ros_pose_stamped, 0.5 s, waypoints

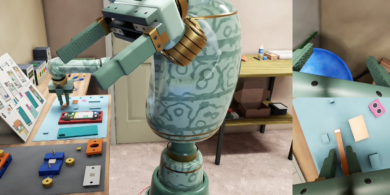R 574 -266 21, 3 -28 -96, -100 -8 -1, 21. L 203 610 451, 70 52 -50, 61 -79 2, 110. Base. Camera 113 918 531, 4 -93 -37, -100 -4 1
right_pose: {position: {x: 0.5738, y: -0.2657, z: 0.0214}, orientation: {x: 0.729, y: -0.670, z: 0.106, w: 0.092}}
right_gripper: {position: 0.0211}
left_pose: {position: {x: 0.2030, y: 0.6097, z: 0.4511}, orientation: {x: -0.818, y: -0.283, z: -0.478, w: 0.151}}
left_gripper: {position: 0.1100}
base: {forward: 0.0000, left: 0.0000, turn_left: 0.000}

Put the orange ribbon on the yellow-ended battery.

right_pose: {position: {x: 0.5737, y: -0.2651, z: 0.0174}, orientation: {x: 0.732, y: -0.667, z: 0.106, w: 0.090}}
left_pose: {position: {x: 0.2029, y: 0.6094, z: 0.4511}, orientation: {x: -0.817, y: -0.283, z: -0.478, w: 0.151}}
base: {forward: 0.0002, left: 0.0003, turn_left: 0.000}
